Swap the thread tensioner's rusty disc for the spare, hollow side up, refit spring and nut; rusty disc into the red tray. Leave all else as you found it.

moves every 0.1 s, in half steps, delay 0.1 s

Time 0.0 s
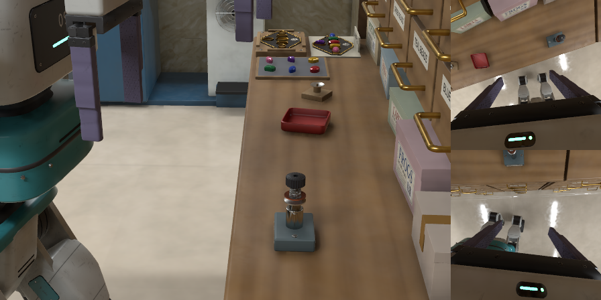C524 R466587475500600500474500403128e405516430 L513572527500600500475500403128e487518596

hold
B500500494
B500500480
B500500463
L498500497 B500500449
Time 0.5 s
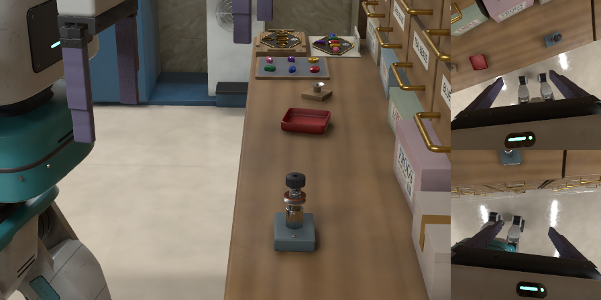C524 R462587471500600500469500405128e399516430 L512572521500600500469500405128e490518592

R499500498 B500500441
R497500499 B500500441
B500500449
R500500500 B500500463
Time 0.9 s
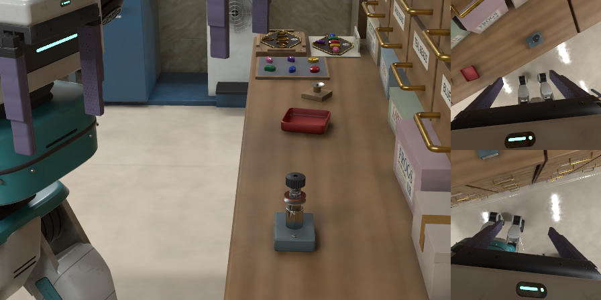C524 R448587462500600500453501412128e379517432 L506572503500600500453500412128e497518576

B500500481
R503500501
L502500503
hold
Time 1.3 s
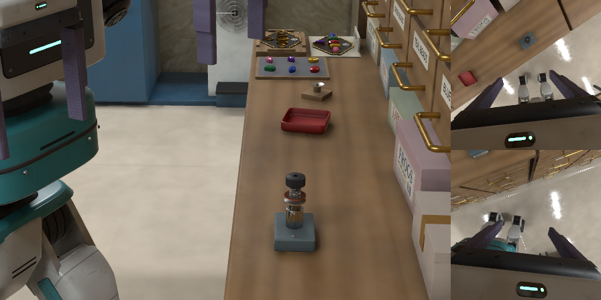C524 R445587461500600500450500413128e375516433 L504572500500600500450500413128e498518573

hold
R500500500
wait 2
L507508493500526500460
L517516482500554500460
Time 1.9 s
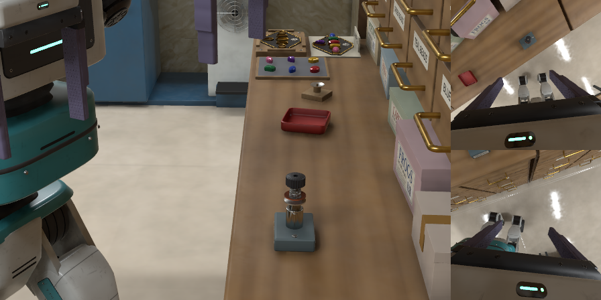C524 R445587461500600500450500413128e376516433 L505572499500600500448500414128e499519573

L526526474500580500460e518530472
L531530469500596500460e518534468
L532534468500604500460e520540467
L533536470500606500460e517540466
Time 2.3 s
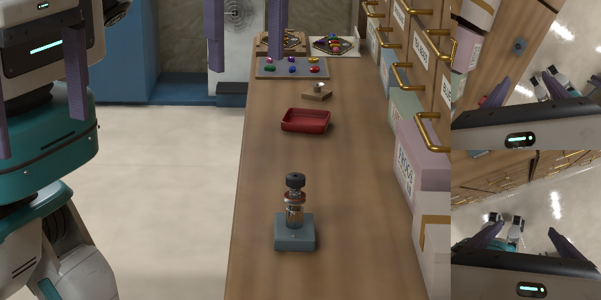C524 R445587461500600500450500413128e376516433 L510578494500600500408500461088e503527566

L533538470499608498460e515540467
L534540467499606498460e511540468
L532544468499606498500e510540466
L532550468499606498500e507540470
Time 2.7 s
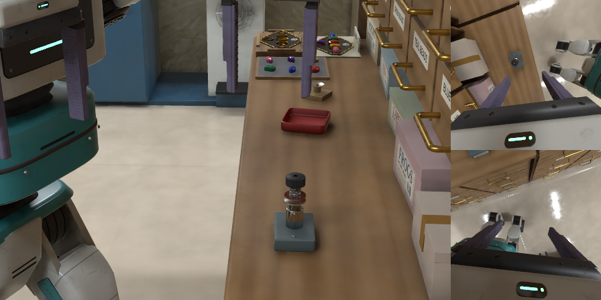C524 R445587461500600500450500413128e376516433 L518586487499600501408499540088e505536558

L531556469497604499461e508542471
L530560472499598498500e506542475
L521552480499574498500e505532481
L512538488499544498500
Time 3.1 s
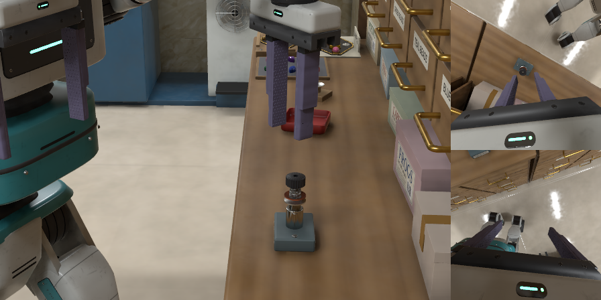C524 R445587461500600500450500413128e376516433 L524599481500600500460499592046e506545552

L507520496499520498500
hold
hold
hold
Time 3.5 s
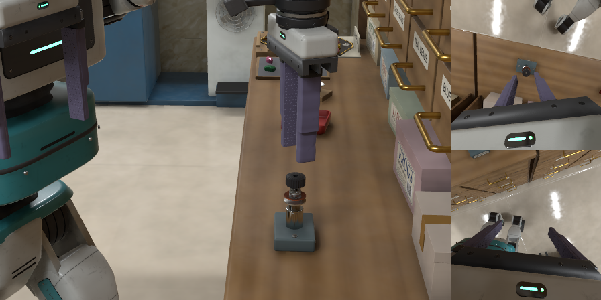C524 R445587461500600500450500413128e376517433 L525602480500600500473500596046e507546552

L497514499
L497530499
L498542501
L498546501
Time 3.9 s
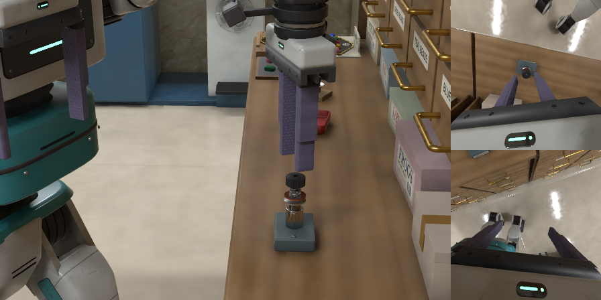C524 R445587461500600500450500413128e376517433 L525608480500600500473500596046e508549553

L500540500
L500526500
L500514500
hold
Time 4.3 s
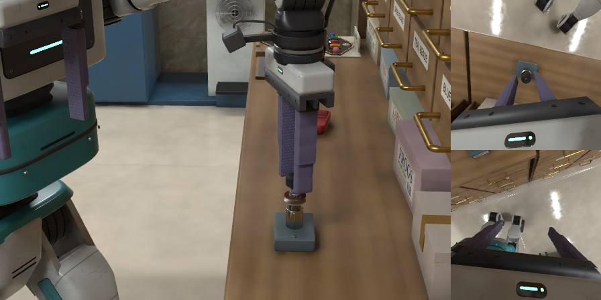C524 R445587461500600500450500413128e376517433 L525614480500600500473500596046e510552554

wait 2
L500498500500500500460
L500498500500500500460
L500500500500500500460
hold
L500500500500500500473
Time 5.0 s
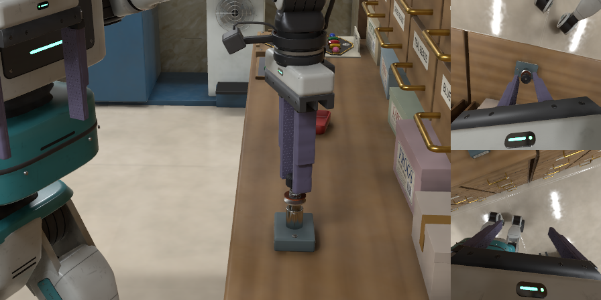C524 R445587461500600500450500413128e376517433 L525614480500600500472500596025e510552554

hold
L499500498500476500500
L499500498500434500500e496490498
L499500498500406500500
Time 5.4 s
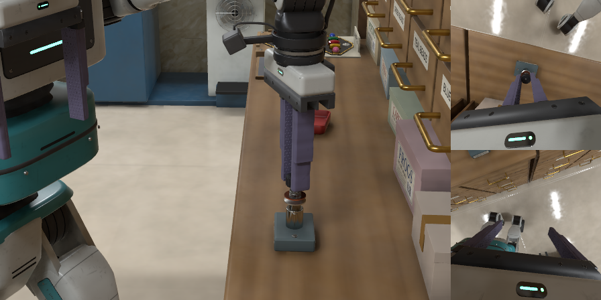C524 R445587461500600500450500413128e376516433 L525614480500600500459500591025e510551554

L500500500500396500500e496488500
L500500500500394500500
L500500500500394500500
L500500500500394500500e496488500
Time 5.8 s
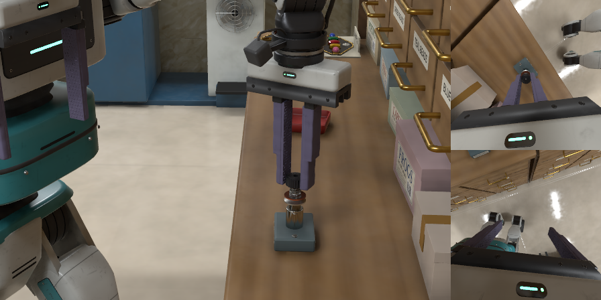C524 R445587461500600500450500413128e376516433 L525614480500600500407500536025e509549553

L499500498500394500500
L499500498500396500500
L497500499500396500500e494488501
L497500499500394500500
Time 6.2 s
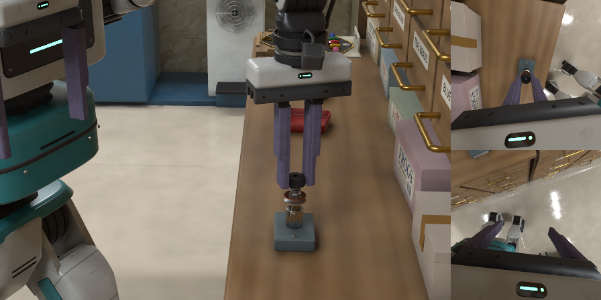C524 R445587461500600500450500413128e376516433 L525614480500600500409500459025e508547553

L497500499500394500500
L497500499500396500500e494488499
L497500499500396500500
L497500499500394500500e492484498
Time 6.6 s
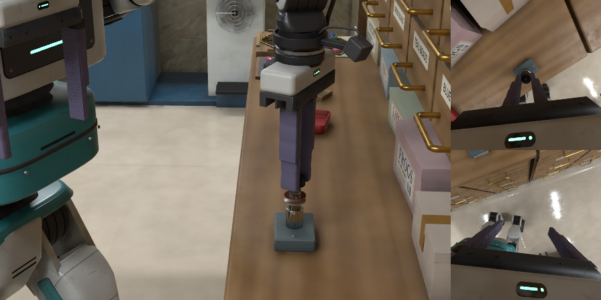C524 R446587461500600500450500413128e376516433 L525614480500600500466500406025e507545553

L497500499500394500500
L497500499500396500500
L497500499500396500500e491486496
L497500499500394500500
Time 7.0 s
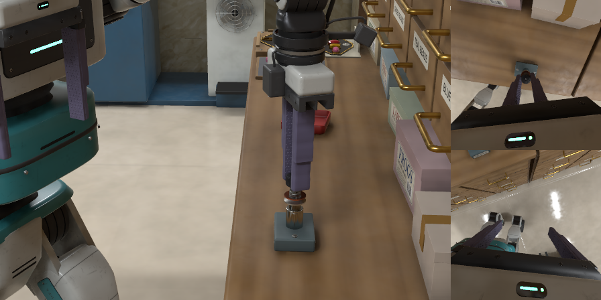C524 R445587461500600500450500413128e376516433 L525614480500600500543500410025e505542552

L499500498500394500500
L499500498500396500500e488484496
L499500498500396500500
L499500498500418500500
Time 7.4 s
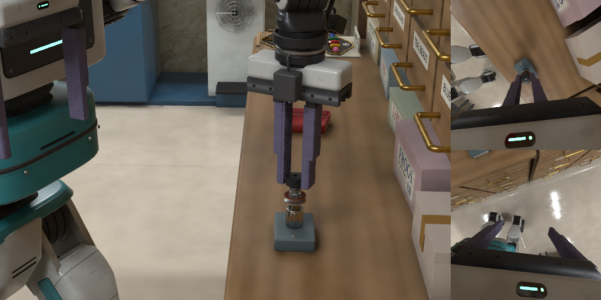C524 R445587461500600500450500413128e376516433 L525614480500600500595500468025e503539552

L499500498500460500500
hold
hold
L499500498500500500510
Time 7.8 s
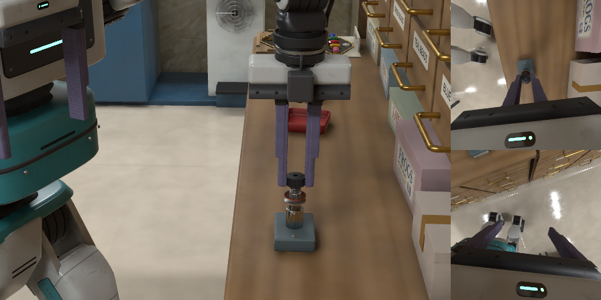C524 R445587461500600500450500413128e376516433 L525614480500600500600500495025e503538551

hold
hold
hold
hold
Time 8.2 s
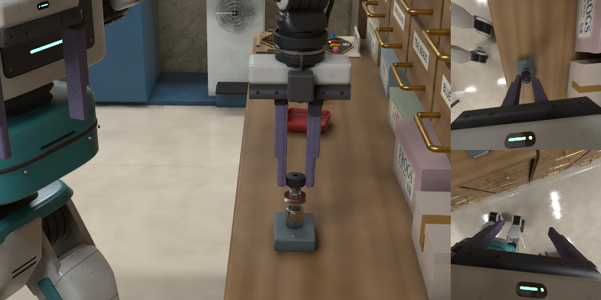C524 R445587461500600500450500413128e376516433 L525614480499600500600501496035e503538551

hold
L500500500499510498500
L500500500499548498500
L500500500500588500500e506508501
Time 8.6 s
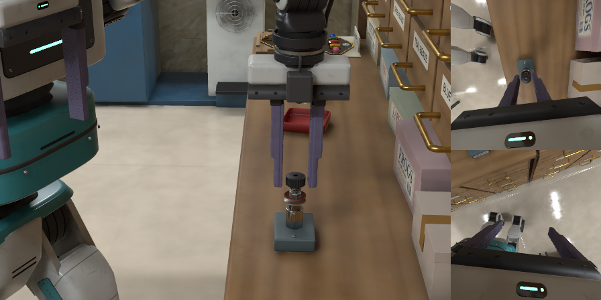C524 R445587461500600500450500413128e376516433 L525614480500600500599500488035e503539552

L503500501500606500500
L500500500500610500500
L500500500502610499500e508514502
L500500500502610499500
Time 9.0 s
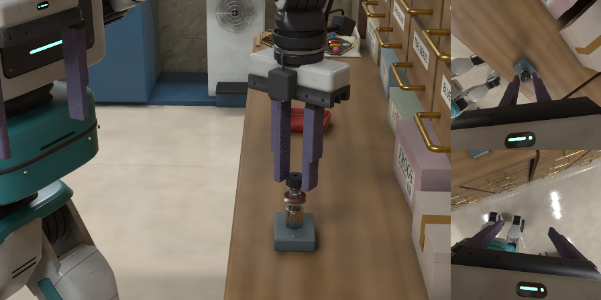C524 R445587461500600500450500413128e376516433 L525614480500600500561500421035e505542553

L500500500500610500500e507510503
L501502502500610500500
L500500500500610500500
L500500500500610500500e506512499
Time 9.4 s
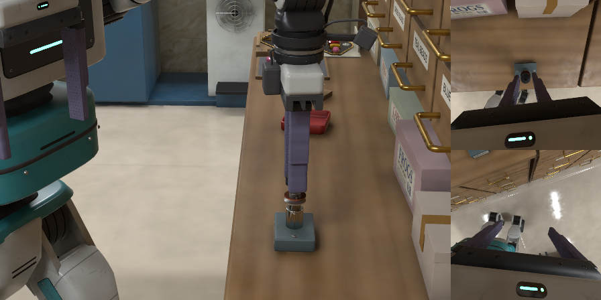C524 R445587461500600500450500413128e376516433 L525614480500600500482500402035e507545553

L500500500500610500500
L500500500502612499500
L500500500502612499500e503510498
L500500500500610500500
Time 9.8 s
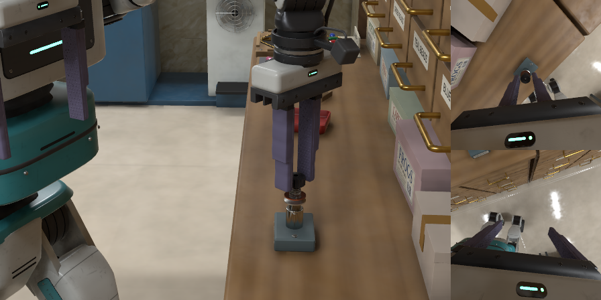C524 R445587461500600500450500413128e376516433 L525614480500600500415500447035e508547553

L500502500500610500500e504508502
L500502500500610500500
L500500500500610500500
L500500500500610500500e503508501
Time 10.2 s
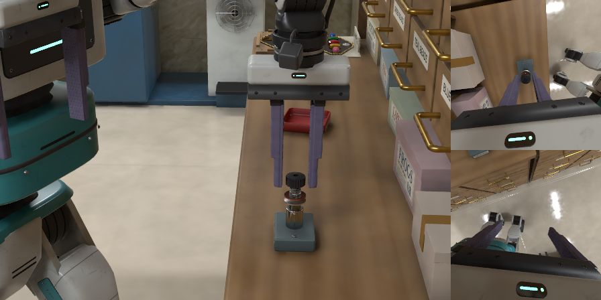C524 R445587461500600500450500413128e376516433 L525614480500600500404500527035e509550554

L502500499500610500500
L500498500500610500500
L500500500500612500500e502506499
L500500500499612498500
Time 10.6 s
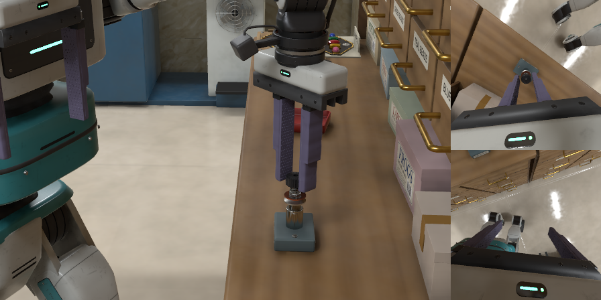C524 R445587461500600500450500413128e376516433 L525614480499600500456500590035e510552553

L499500498499610498500
L500500500500610500500e502506499
L500500500500610500500
L500500500500610500500
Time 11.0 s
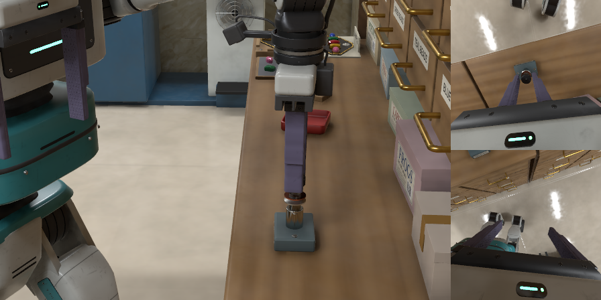C524 R445587461500600500450500413128e376516433 L525614480500600500537500593035e510553553

L500502500500610500500e502506499
L502500499500604500500
L500498500500564500500
L500500500500522500500
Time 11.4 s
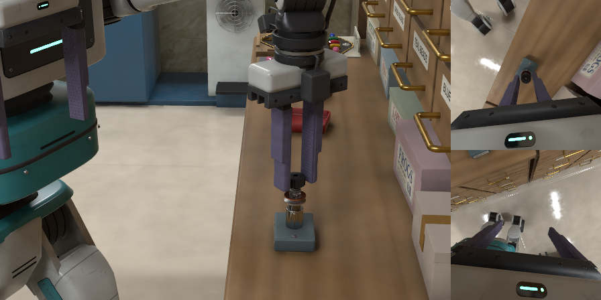C524 R445587461500600500450500413128e376516433 L525614480500600500591500541035e511554553

hold
hold
L500500500500500500465
hold
hold
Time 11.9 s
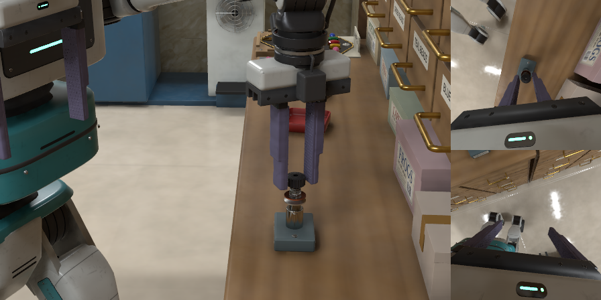C524 R445587461500600500450500413128e376516433 L525614480500600500593500537035e511555553

hold
hold
hold
L498500501500492500500
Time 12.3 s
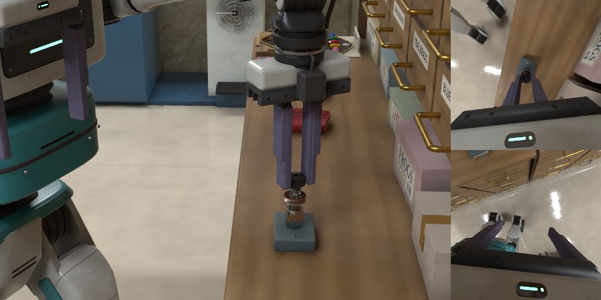C524 R445587461500600500450500413128e376516433 L525614480500600500593500537026e511555553

L500500500500454500500
L500500500500412500500e497492499
L498500501500392500500
L497500499500390500500
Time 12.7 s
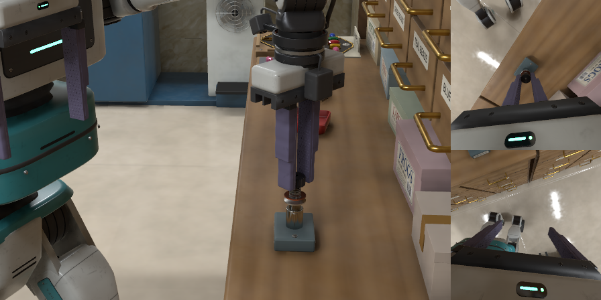C524 R445587461500600500450500413128e376516433 L525614480500600500559500580026e510553553

L497500499500390500500e497492499
L497500499500390500500
L497500499500390500500e497488502
L497500499500390500500
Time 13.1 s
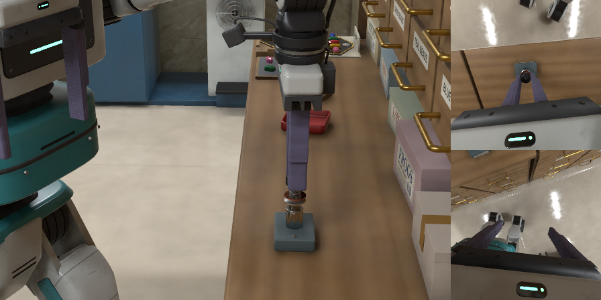C524 R446587461500600500450500413128e376516433 L525614480500600500481500598026e510552553

L499500498500390500500
L499500498500390500500e496490500
L499500498500390500500
L499500498500388500500
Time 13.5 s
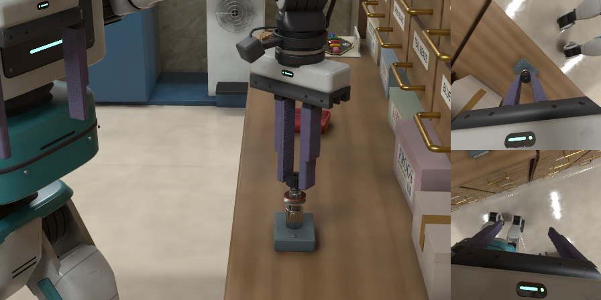C524 R445587461500600500450500413128e376516433 L525614480500600500414500552026e509550553

L499500498500388500500e496488500
L499500498500390500500
L499500498500390500500
L501500497499390498500e494486499
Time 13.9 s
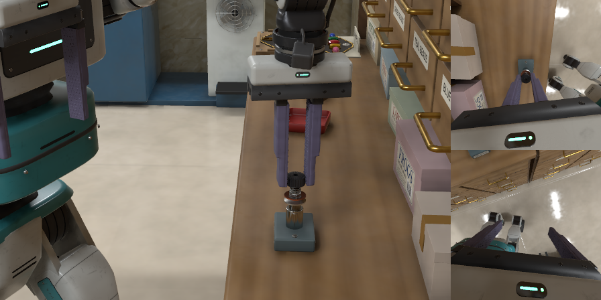C524 R445587461500600500450500413128e376516433 L525614480500600500404500471026e509548553

L501500497500390500500
L501500497500390500500
L501500497499390498500e493486497
L501500497499388498500
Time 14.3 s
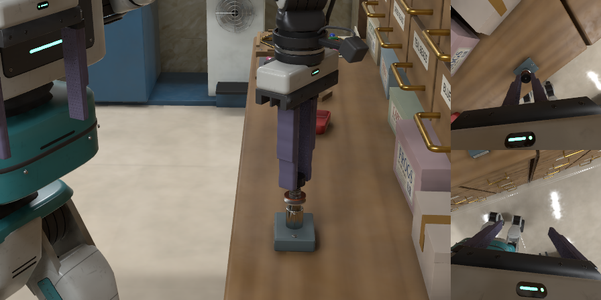C524 R445587461500600500450500413128e376516433 L525614480500600500457500410026e507545553

L501500497500388500500e491484496
L502500499500390500500
L502500499500390500500
L502500499500390500500e491486496
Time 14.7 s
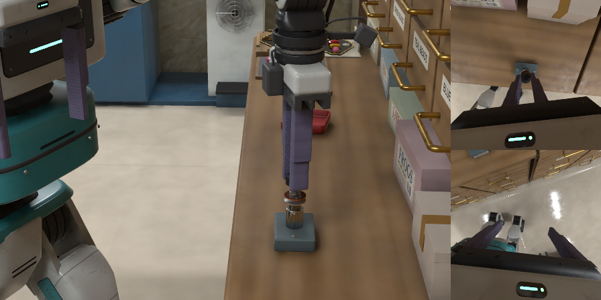C524 R445587461500600500450500413128e376516433 L525614480500600500538500408026e506543553

L500500500500390500500
L500500500502388499500
L500500500502388499500e487486494
L500500500500398500500
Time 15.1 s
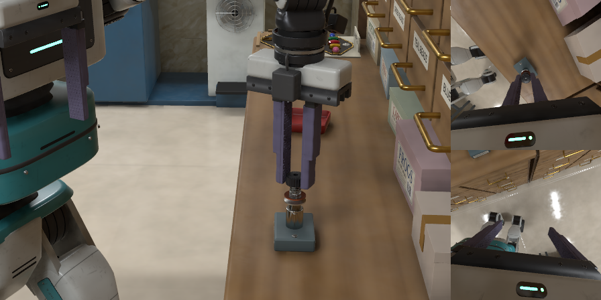C524 R445587461500600500450500413128e376516433 L525614480500600500594500467026e503539552

L500500500500436500500
hold
hold
L500500500500500500500
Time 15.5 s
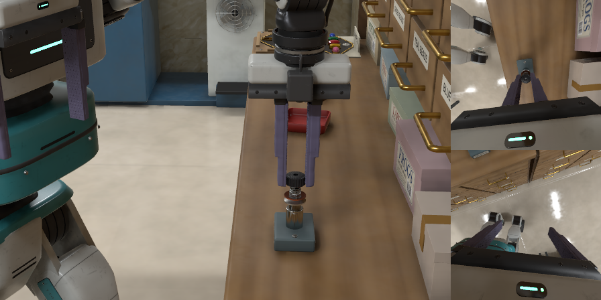C524 R445587461500600500450500413128e376516433 L525614480500600500600500495026e503539551

L500500500500500500510
hold
hold
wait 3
L500500500500508500500
